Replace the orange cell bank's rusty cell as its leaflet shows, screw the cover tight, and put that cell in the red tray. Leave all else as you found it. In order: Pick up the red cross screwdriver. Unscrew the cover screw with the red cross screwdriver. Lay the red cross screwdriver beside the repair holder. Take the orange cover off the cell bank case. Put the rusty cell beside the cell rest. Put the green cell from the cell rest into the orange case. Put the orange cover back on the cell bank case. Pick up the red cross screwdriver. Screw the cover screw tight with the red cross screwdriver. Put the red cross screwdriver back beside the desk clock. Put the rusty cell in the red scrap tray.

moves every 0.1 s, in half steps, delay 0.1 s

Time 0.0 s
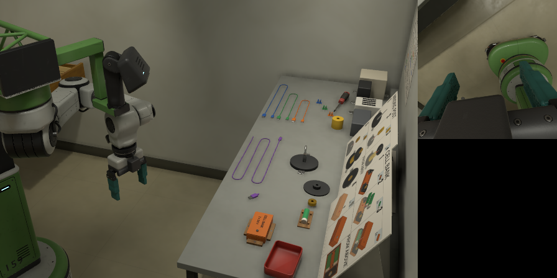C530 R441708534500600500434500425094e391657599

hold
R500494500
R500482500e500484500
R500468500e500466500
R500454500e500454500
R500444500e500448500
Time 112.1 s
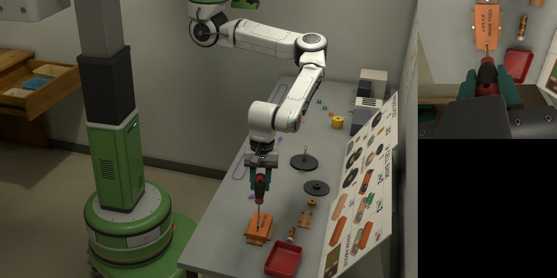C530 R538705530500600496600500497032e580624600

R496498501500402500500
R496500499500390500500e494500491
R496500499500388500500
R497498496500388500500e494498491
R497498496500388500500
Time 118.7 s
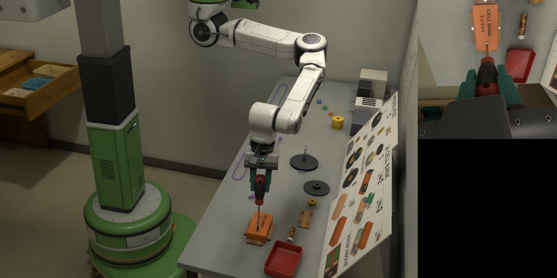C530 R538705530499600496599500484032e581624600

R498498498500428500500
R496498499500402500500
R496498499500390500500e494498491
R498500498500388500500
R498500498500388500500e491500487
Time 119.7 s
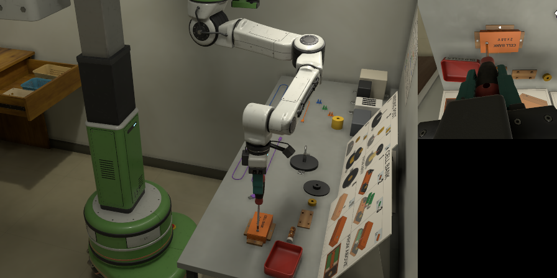C530 R537705529504600500495500600032e578625595

R501498496500388500500e495506493
R501500496500388500500
R504500497500388500500e497506496
R504500499500390500500
R504498499500388500500e503500504
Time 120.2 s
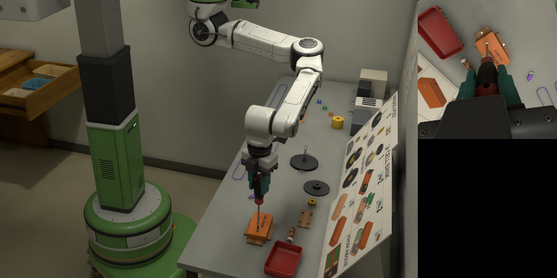C530 R537705528502600504413500549032e577627595

R502498500500388500500
R504498499500388500500
R504500501500388502500e506510511
R505500503500388500500
R503498504500388500500e509498513
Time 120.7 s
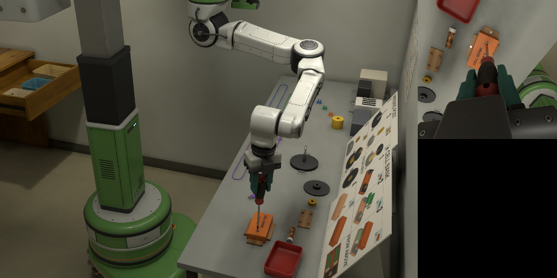C530 R538705528498600504412500453032e578628597

R501498504500388500500
R503498504500392500500
R500500502500414500500e506504511
R500500502500438500500
R500500502500468500500
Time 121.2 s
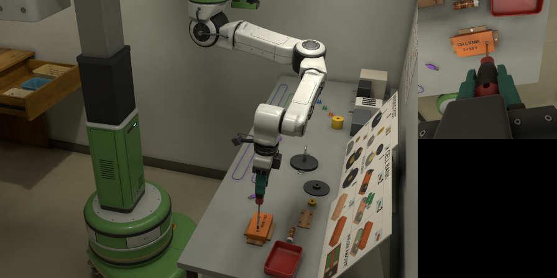C530 R539705529496600501481500402032e580629599

R500498500500488500500
R498498500
hold
hold
R500510500
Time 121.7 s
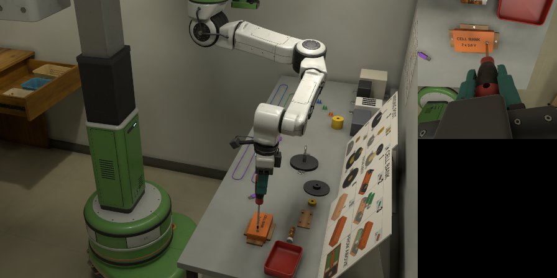C530 R539705529496600501491500400032e580629600

R500518500500504500500
R500516500500522500500
R500508500500544500500e497498494
R500508498500574500500e494496489
R500508498500600500500e494500491
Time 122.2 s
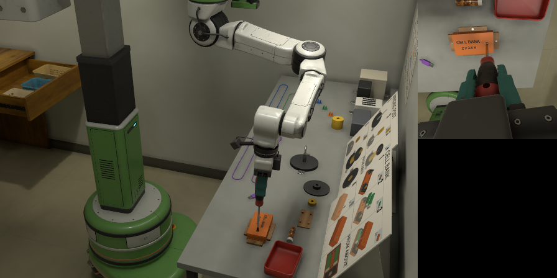C530 R539706529496600501469500405032e579629598

R498508498500612500500e491498485
R498508498500614500500e491496485
R496508499500616500500e491498487
R496508499500616500500e495500493
R496508501500616500500e494496491
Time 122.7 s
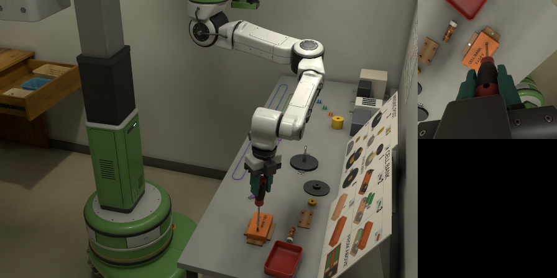C530 R538706528499600504403500474032e577628595

R496508501500616500500e494498491
R496508503500616500500e497500496
R496508503500616500500e500498500
R497508505500616500500e500494498
R499508504500614500500e503498504
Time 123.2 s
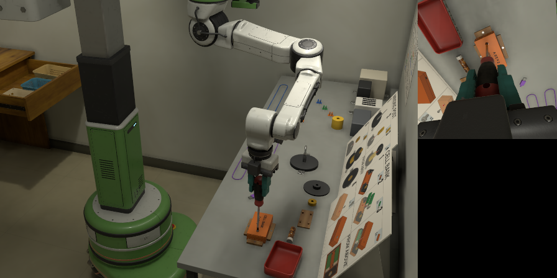C530 R537706528503600503428500569032e577626594

R499508504500614500500e503498504
R501508506500616500500e505496507
R501508506500616500500e505496507
R503510506500616500500e509500513
R503510506500616500500e505496507
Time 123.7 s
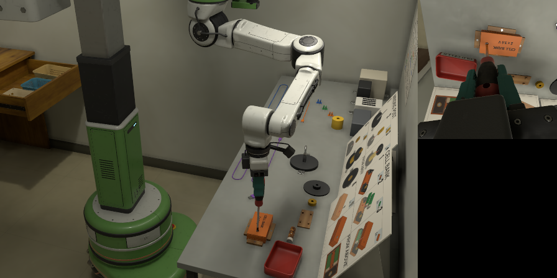C530 R537706529504600499521500598032e578624596

R503510504500616500500
R505510503500616500500
R505510503500616500500e509506515
R505510503498616500500e506498509
R504510501500612498500
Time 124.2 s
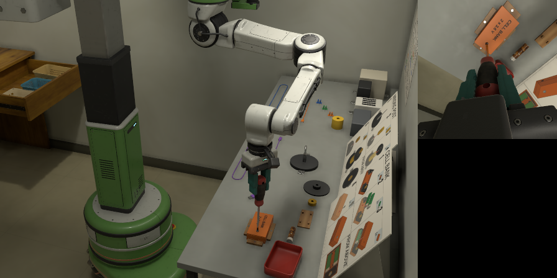C530 R537706530501600496594500533032e580623599

R504510501500592498500
R504510501500568500500
R502510502498538500500
hold
hold
